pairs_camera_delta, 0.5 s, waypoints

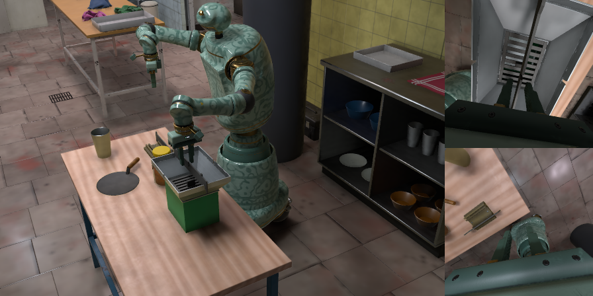R -329 -310 2283, 4 87 49, -14 -48 87, 32. L -129 45 1713, 3 87 49, -88 26 -39, 26. Base. Camera 1111, -4 -87 -49

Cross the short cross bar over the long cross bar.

R: position x=+0 y=+0 z=+0 | L: position x=-3 y=-29 z=-13 | base forward=+0 left=+0 turn_left=+0.0
